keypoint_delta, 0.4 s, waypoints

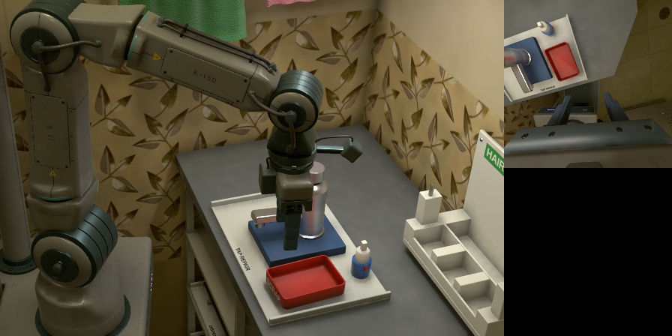R 77 798 1009, 0 100 0, 13 0 -99, 58. Camera 1853, 2 56 83, 100 -3 0

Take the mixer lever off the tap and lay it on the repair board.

R534496661489500497509499502
